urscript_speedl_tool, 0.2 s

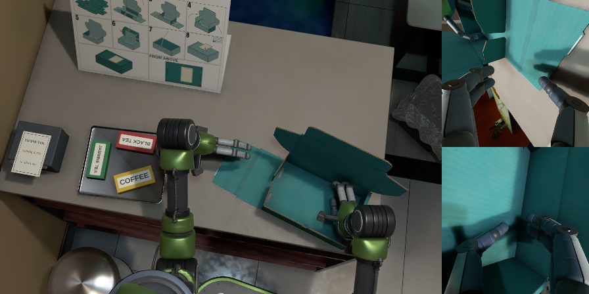R 309 1336 276, -11 72 68, 12 -67 73, 29, tips 0 -20 144, 12 26 146, -12 26 146. L 45 1303 389, 81 58 -2, -56 79 24, 74, tips 0 48 145, 12 -43 147, -12 -43 147. Base. Camera 1365, 0 96 29, 100 0 0

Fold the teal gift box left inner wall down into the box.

speedl(in_tool([0.000, 0.000, 0.000, 0.00, 0.00, 0.00]), a=5) # right
rq_move(153) # right
set_thumb([0.000, -0.012, 0.005]) # right
set_index([0.000, 0.000, 0.000]) # right
set_middle([0.000, 0.000, 0.000]) # right
speedl(in_tool([0.046, 0.033, -0.038, 0.15, -0.08, -0.06]), a=5) # left
rq_move(113) # left
set_thumb([0.000, -0.006, 0.001]) # left
set_index([0.000, 0.000, 0.000]) # left
set_middle([0.000, 0.000, 0.000]) # left
set_base([0.000, 0.000, 0.00])
